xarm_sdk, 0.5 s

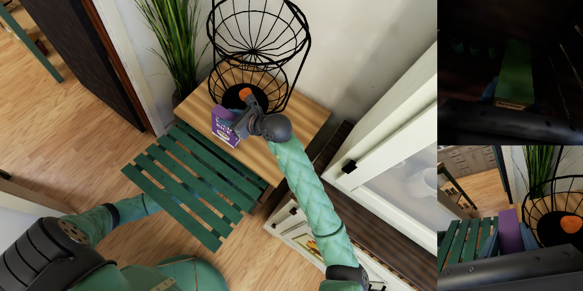R 656 250 962, -1 84 -54, 100 1 0, 40. L 732 172 538, 85 0 -53, -1 -100 0, 45. Camera 278 -24 1731, 33 27 -91, 63 -78 0
right.set_servo_cartesian([656.3, 249.8, 962.1, 179.9, -57.1, 90.9])
right.set_gripper_position(305)
left.set_servo_cartesian([732.3, 171.7, 537.6, 180.0, -57.8, -0.3])
left.set_gripper_position(345)

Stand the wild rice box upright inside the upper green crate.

right.set_servo_cartesian([597.6, 181.3, 999.0, 171.9, -54.5, 95.2])
right.set_gripper_position(286)
left.set_servo_cartesian([726.7, 171.7, 535.9, 180.2, -57.3, -0.4])
left.set_gripper_position(461)
